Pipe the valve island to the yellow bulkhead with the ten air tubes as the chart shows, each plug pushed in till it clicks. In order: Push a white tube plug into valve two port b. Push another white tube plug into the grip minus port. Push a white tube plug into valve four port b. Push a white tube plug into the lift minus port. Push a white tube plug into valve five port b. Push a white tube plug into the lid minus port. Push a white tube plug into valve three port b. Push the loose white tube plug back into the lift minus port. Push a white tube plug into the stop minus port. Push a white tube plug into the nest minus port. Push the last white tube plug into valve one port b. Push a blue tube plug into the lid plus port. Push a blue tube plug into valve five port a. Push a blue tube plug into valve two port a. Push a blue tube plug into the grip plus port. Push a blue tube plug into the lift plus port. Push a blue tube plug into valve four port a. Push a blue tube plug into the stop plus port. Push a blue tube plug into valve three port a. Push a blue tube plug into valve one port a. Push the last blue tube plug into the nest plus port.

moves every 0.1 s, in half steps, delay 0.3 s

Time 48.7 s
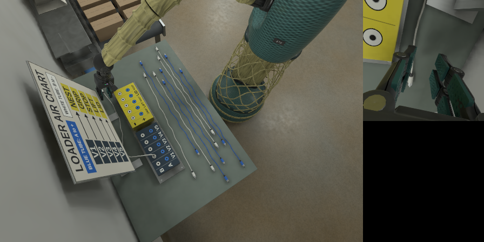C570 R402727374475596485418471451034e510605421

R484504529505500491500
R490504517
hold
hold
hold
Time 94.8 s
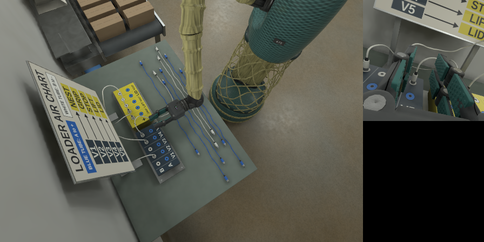C570 R476706328416503447446496584034e512601421

R496508588549466492500e513428612
R491514591548468491500e523432597
R488516590548468491500e536436580
R491516586549468492500e546438563
R493514587549468492500e552440545
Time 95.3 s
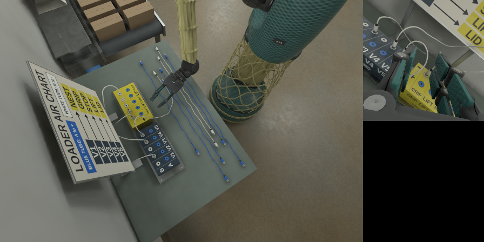C570 R477700351435534432424471558034e508581458

R492514588550468490500
R490514589550468490500
R489514587549468492500
R489514587549468492500
R490514589550468490500
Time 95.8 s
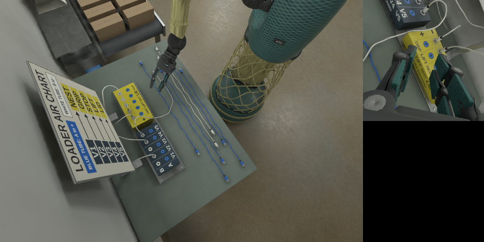C570 R475704375460567438410460516034e518565475

R491518591549468488500
R490524589547466489500
R489534587547466487500e496508469
R492548568542470487500e480522458
R494560548535474490500
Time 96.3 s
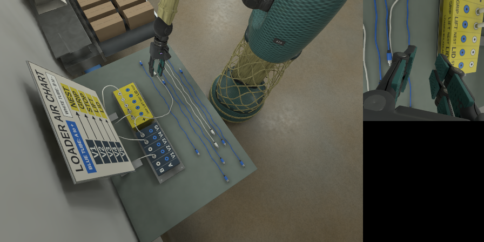C570 R472709400482592465409471471034e527558475

R497562525527480491500
R499554509519486494500
R501538502512490497500
R502522499
R503510501
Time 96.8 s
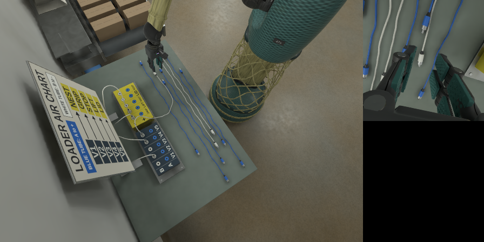C570 R471723416498600495419495442034e522565464

R503502501500500500500
hold
hold
R500510500500500500490
R497522499
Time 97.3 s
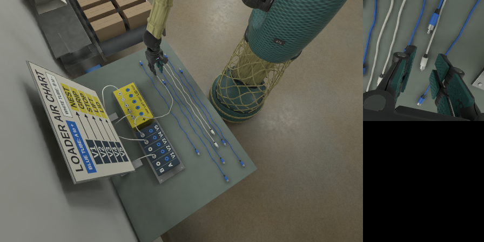C570 R471729416500600500422500438034e519569458

R495536498500498500500
R492546497
R495542498500498500500e474530489
R499532498
R502520499
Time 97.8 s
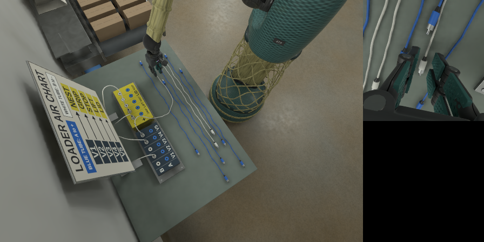C570 R470735416500600500422500437024e517572455

R503512501
hold
R501502502
R500500500500500500476
hold
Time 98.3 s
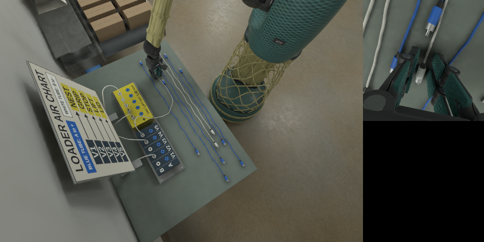C570 R469742415500600500423500437024e512578453

hold
hold
hold
hold
R502486499
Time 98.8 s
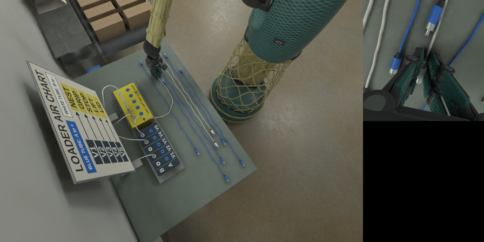C570 R469742415500600500423500437012e512578453

R502470499
R502448499499502503500
R499428498498506505500
R497406493497512508500e557440522
R492390486497516512500e572432522
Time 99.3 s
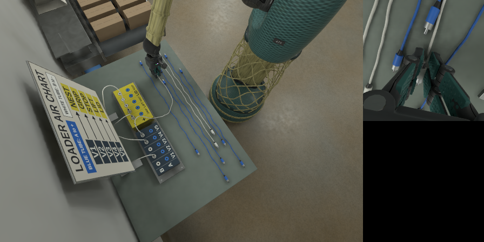C570 R469738415500600500422500437012e513576454

R487380479494518516500e583432513
R482378473493522518500e590436501
R476380464491524519500e591446490
R474384459490524522500e594454480
R471386458488526523500e592462476
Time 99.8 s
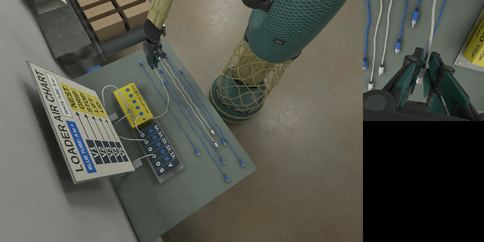C570 R467709412488599496415488449012e531559459

R471382458488528523500e590466473
R471380458486526523500
R471384458484524524500
R471384456482526525500
R472384455481524523500
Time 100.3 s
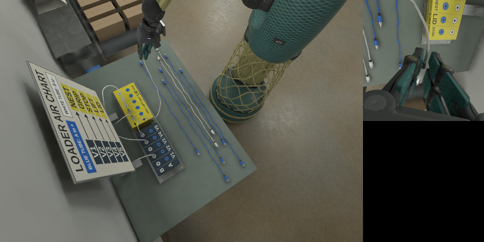C570 R459677401467594491410466473012e556547455

R467384453479522522500e561494474
R460390452476520521500e543498479
R448402448474516520500e517504484
R433416439469514520500e490508487
R419434432467510518500
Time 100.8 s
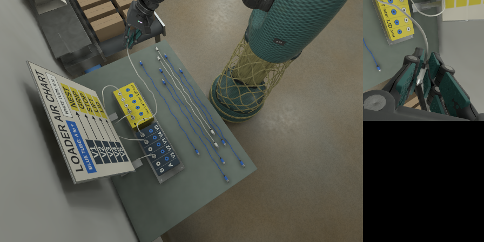C570 R450645389445582485417445502012e577543446

R409452428464508517500
R400466427461506516500
R398474428461506514500
R398476428461506514500
R401480429460506513500
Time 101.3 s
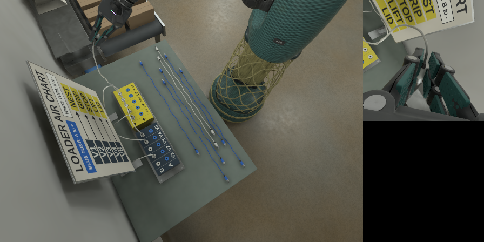C570 R429625371431566470428438529012e572547441

R406502431462504512500
R416532440461504510500
R457576470462506507500
R501608502464506507500e434522539
R532618519464506507500e435518551
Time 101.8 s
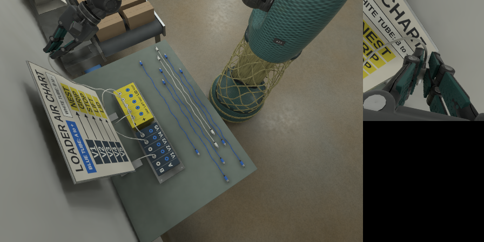C570 R402621351423544454436446555012e548558436

R542618523465504504500e428524556
R541620524468504502500e424536552
R539624525470504500500e422548542
R541622526470504500500e422558531
R544616527470504502500e424564521
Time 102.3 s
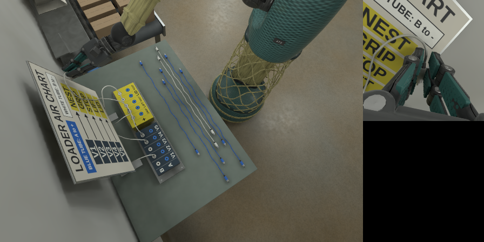C570 R405650353418523448443465574012e529566445

R552612530472504501500e432564514
R561604537474504500500e442562511
R577584548477504501500e457546516
R588566554479502502500e466536517
R580574546486502502500e468544501
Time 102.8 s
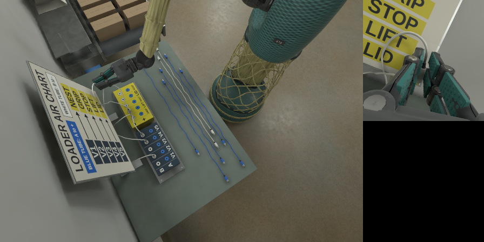C570 R417682360415508447447487584012e510581452

R557594532491502499500e460566487
R523606512496500500500e437596509
R495600498e422614542
R479572491e437598546
R475540487e460568534
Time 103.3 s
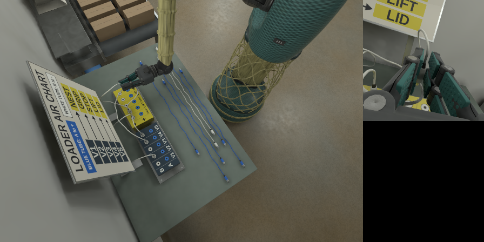C570 R436704371414500449449500586012e499594453

R480518484e479538517
R488506488
R494500492
hold
hold
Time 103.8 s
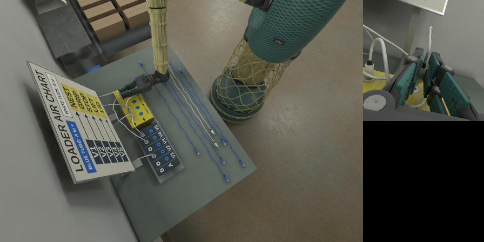C570 R430718368414500449449500586012e486616461

hold
hold
hold
hold
hold
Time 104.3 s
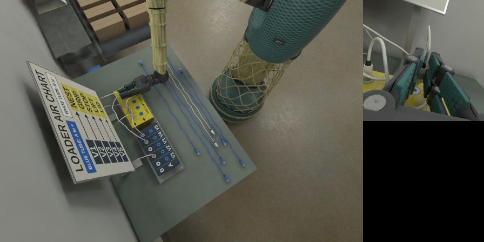C570 R429718368414500449449500586012e485616461

hold
hold
R500506500
R500514500
R500516500
R500512500
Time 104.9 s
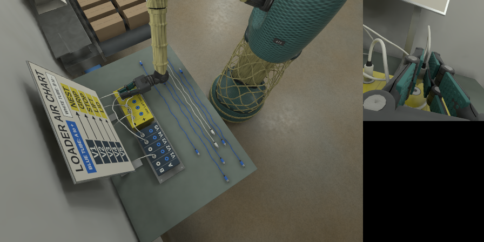C570 R430718368414500449449500586012e485616461

R502512499
R502516499
R503522501
R503526501
R500526500
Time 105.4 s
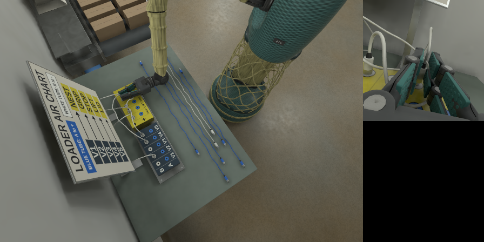C570 R429722368414500449449500586012e485619459

R500516500e491516515
R501506502e489510531
R501496502e491504534
Re494502522
R503498501
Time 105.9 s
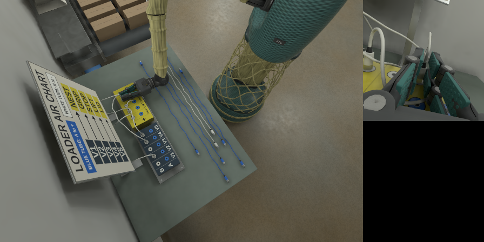C570 R429724368414498449449500586012e483623459

hold
hold
R504500498500500500510
R504500498500500500509
hold
R501498502
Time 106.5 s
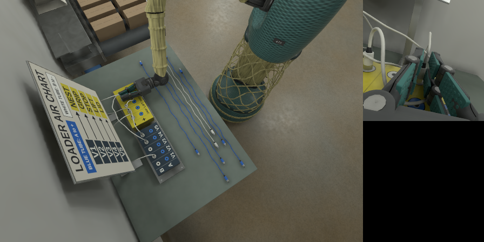C570 R429724368414500449449500586012e482624464

R506496504
R515494509
R529484516
R546470526
R555448533e508458540
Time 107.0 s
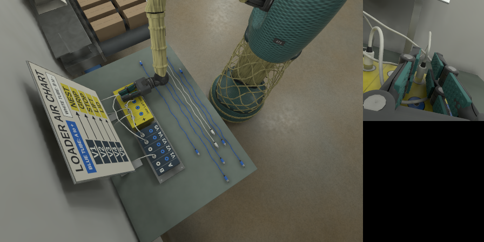C570 R430724368414500449449500586021e482624464

R556422535e515440550
R555414522502498495513e511444578
R553422508506494482500e514446590
R554436495508490473500e524438577
R570456475512488462500e533430547
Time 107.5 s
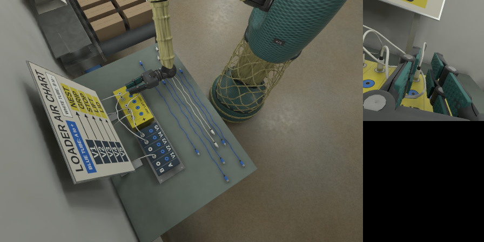C570 R442713375414500448448500586021e484614473

R590474456517486452500e540424518
R602488448518488445500e545422489
R599498447518494445500e550424464
R587510444519502447500e555428440
R574514445518506451500e561432424
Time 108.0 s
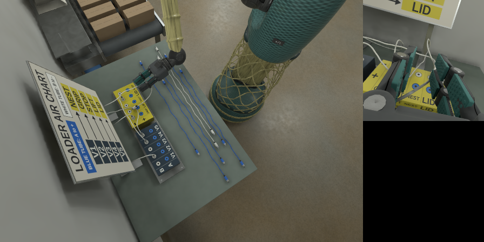C570 R458699370423529443442508581034e491597488

R570512451515510454500e566436414
R571508453513514460500e566444414
R569508453512518467500e560460416
R566508455511522469500e552474422
R565510458509526470500e538488430
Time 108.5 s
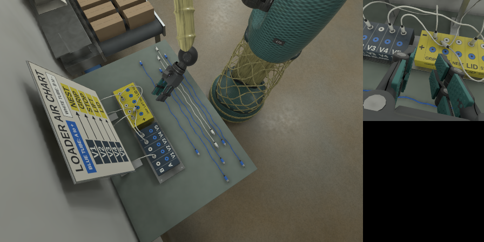C570 R481701357446569452452521585034e506579471

R570510455509530470500
R579512449509538470500
R583512445508544468500
R585512445506546469500
R583512445505548472500
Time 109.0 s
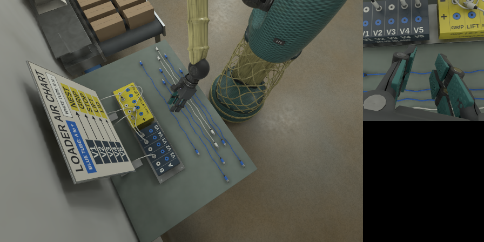C570 R500704344460587470479523595034e518573450

R585510445506550474500
R586512442505552476500
R586512442504552479500
R586514442502552480500
R586520442499552481500
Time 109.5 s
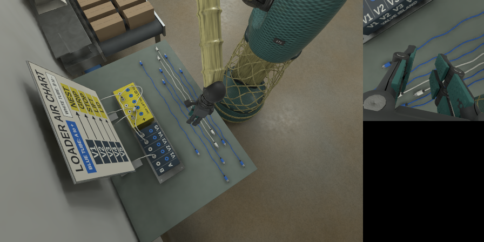C570 R524707329477597490529516594034e523580430

R583530443499550483500
R562548456499542487500
R540562472498534490500
R517564489499524492500
R504554498498516496500
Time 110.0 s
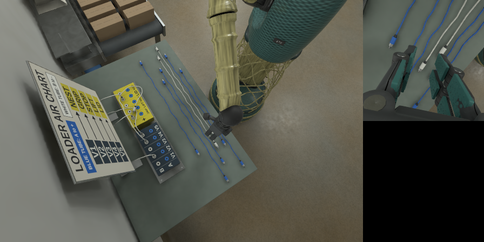C570 R547712313494600500572505569034e533588411

R499538503499510498500
R501520502
R499510503
hold
hold
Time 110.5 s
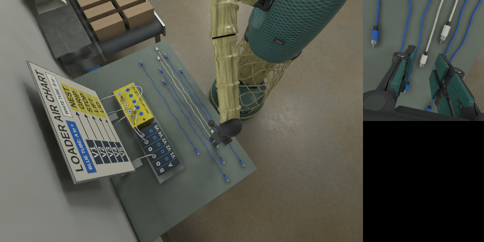C570 R553727309500600501586500551034e535596402

hold
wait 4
R501508502500500500486
R501520502
R503536503
R503546503
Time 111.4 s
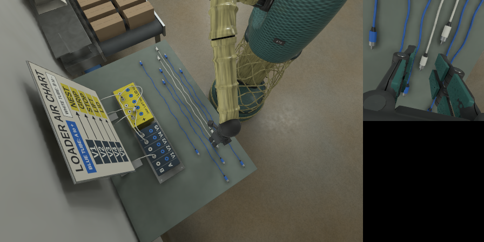C570 R553728309500600500586500551034e535597402

R503542503
R503530501
R502518499
R502514499
hold
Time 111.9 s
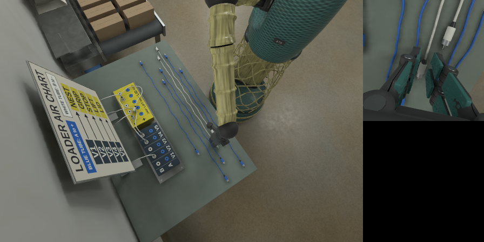C570 R553738310500600501586500551020e535602398

R501502502
R501504502499500498480
hold
hold
hold
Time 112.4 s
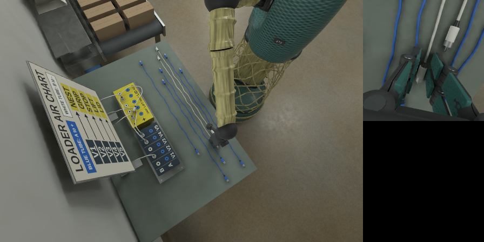C570 R553741309500600500586500551020e536603397

hold
R500502500
hold
hold
hold
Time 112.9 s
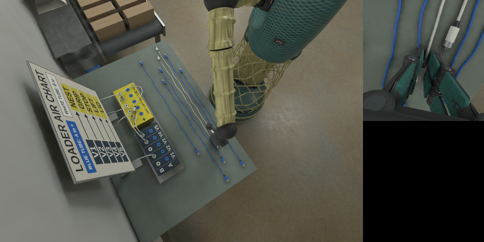C570 R553741310500600500586500551012e535603397

hold
hold
R501488502
R500474500
R500454500502492504500
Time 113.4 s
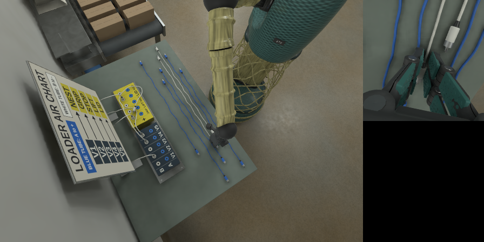C570 R553741309500600500586500551012e535604397

R496438500503482507500
R487430499507468512500
R474430500509456516500
R461438499509450520500
R452446499508448525500
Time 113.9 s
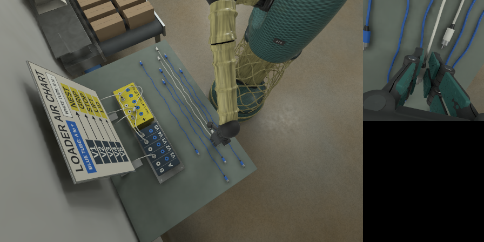C570 R553732310498600501582502557012e536598400

R443458498507448527500
R436470499505446528500
R434480498504448529500
R432486498501448532500e524472510
R432488498500450535500e529470507
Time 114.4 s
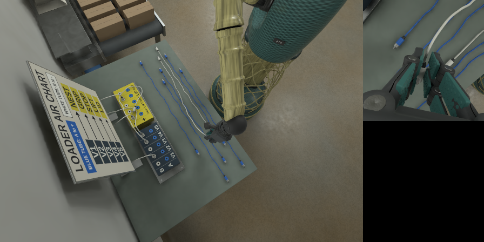C570 R541716310477597502547509588012e538590404

R432486498500450535500e527470508
R428486498498452536500
R426488499495454539500
R429488497491460541500
R434488498489466541500
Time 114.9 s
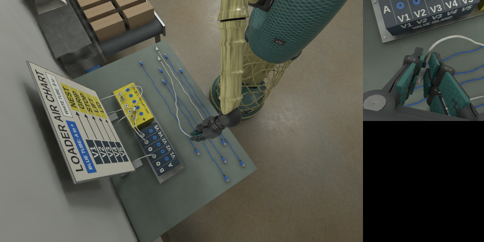C570 R523711309451586486496514599012e543583407

R434490498490472543500
R432492498488476544500
R429496495483482548500
R428502494479488552500e451562475
R431516490477494553500e416594475
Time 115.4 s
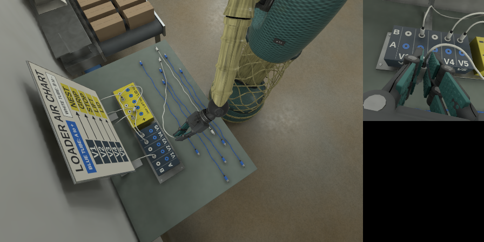C570 R503708308432562460457510590012e553579405

R434532487476500551500e402620474
R442542481478504546500e423628467
R451546477484504535500
R459534476491502519500
R462518477
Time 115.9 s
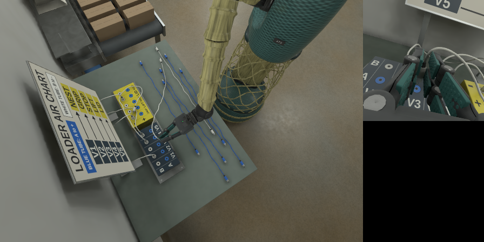C570 R484710306417518447447502585012e537598399

R467508484
R478506490
R491504495
hold
hold
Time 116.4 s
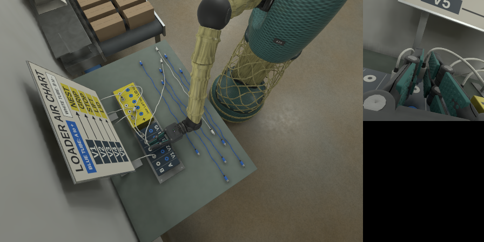C570 R472718300414500449449500586012e531617393

hold
hold
hold
hold
hold
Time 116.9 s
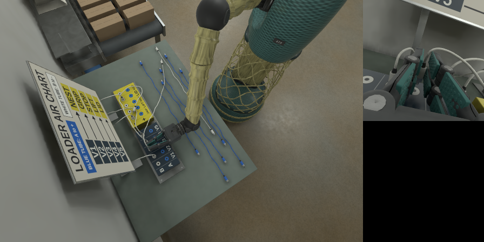C570 R471718299414500448448500586012e531617393

hold
hold
hold
hold
hold
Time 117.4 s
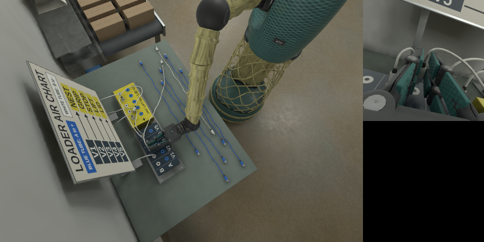C570 R471718299414500448448500586012e531617393

hold
hold
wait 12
R503508501
R504516500
R502516499
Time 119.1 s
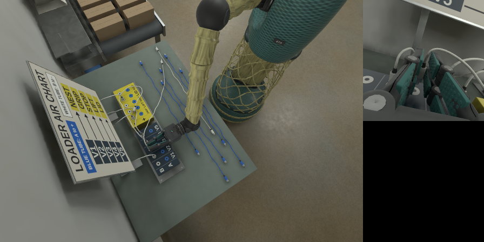C570 R471718299414500448448500586012e531617393

R502514499
R501514502
R501516502
R500524500e506516489
R500528500e504518490
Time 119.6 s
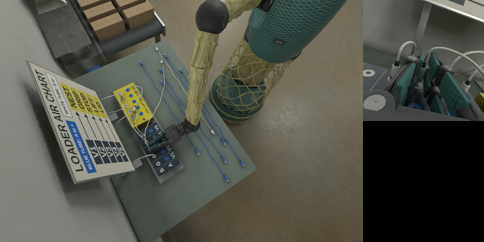C570 R471722299414500449449500586012e530620392

R500526500
hold
R500506500
R500498500
hold
